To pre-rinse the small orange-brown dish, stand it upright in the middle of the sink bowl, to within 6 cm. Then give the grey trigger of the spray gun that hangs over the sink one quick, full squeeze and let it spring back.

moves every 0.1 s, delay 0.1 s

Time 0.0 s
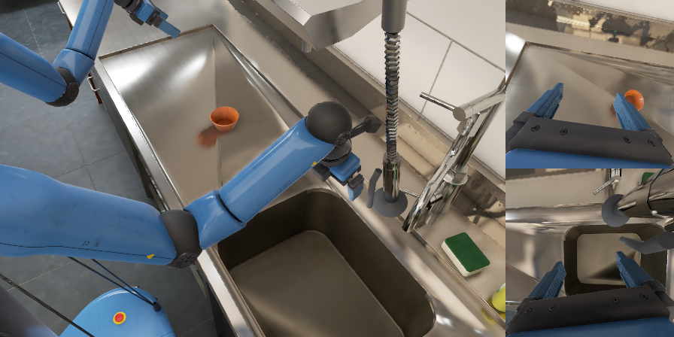C549 R546665386524594526564505423094e468646338 L437662539559574533548501412094e379653451

hold
R497500503500498500500
R493501508499495499500
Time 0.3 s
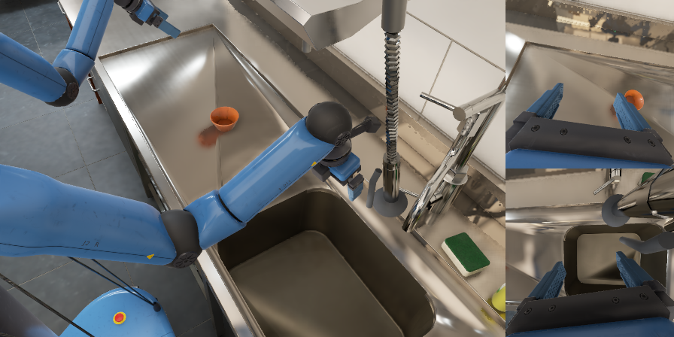C549 R546665386524594526564505423094e468646338 L437662539559574533548501412094e379653451

R487502515498490497500
R481502523498485496491
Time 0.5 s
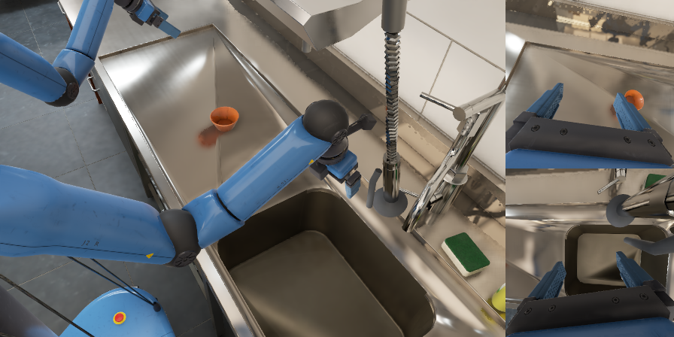C549 R544666388524594526568503427094e467646339 L437662539559574533548501412094e379653451

R475503531498481495500 L499499500
R470505538497477494492
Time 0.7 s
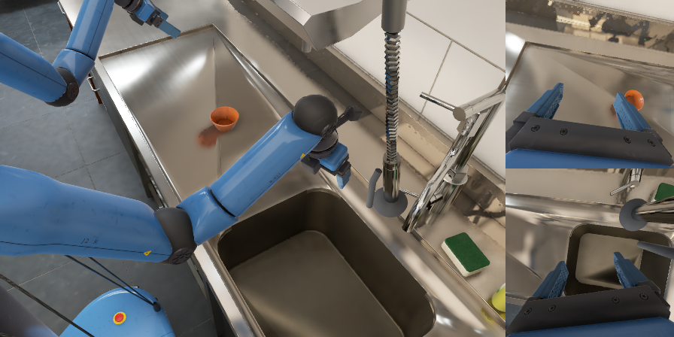C549 R539666394524593528577500436085e465647341 L437662539559574533548501412094e379653451

R467505541496474494500
R466505542496474493500
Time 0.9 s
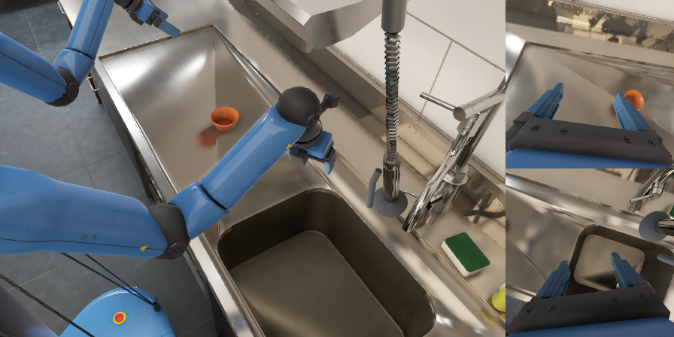C549 R533668403523593529587494451077e462648343 L437662539559574533548501412094e379653451

R466506542497474492500
R466505542497473492493
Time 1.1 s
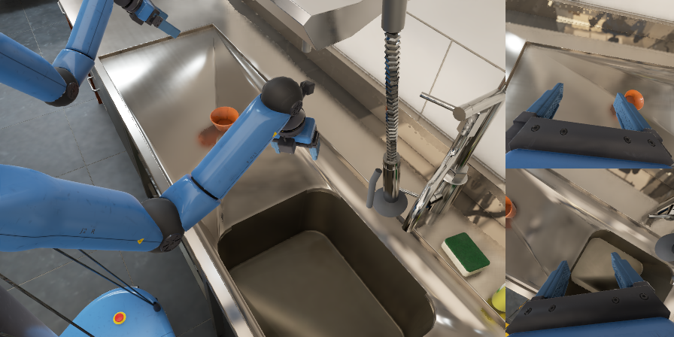C549 R525669413522593531595487470077e458649347 L437662539559574533548501412094e379653451

R466505542497473493500
R466505543498474492492
